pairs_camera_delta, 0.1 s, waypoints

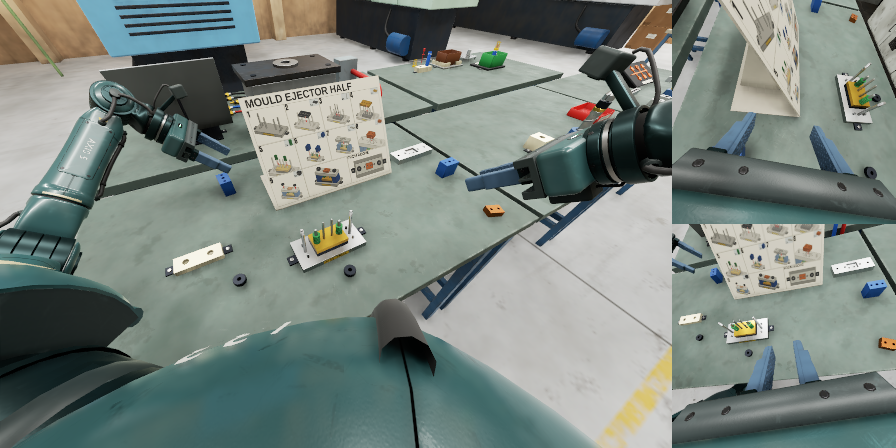R 224 -68 341, -39 3 92, 84 -40 36, 27. L -282 -166 566, 67 29 68, 34 70 -63, 76. Base. Head 13 48. Camera 1337, 0 -66 -75

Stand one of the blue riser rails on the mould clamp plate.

R: position x=+0 y=+0 z=+0 rotation rx=+0.0 ry=-0.2 rz=-0.1 | L: position x=-61 y=-6 z=+45 rotation rx=-0.1 ry=-2.4 rz=-2.2 | base forward=+0 left=+0 turn_left=+0.0 | head pan=-0.6 tilt=-0.1
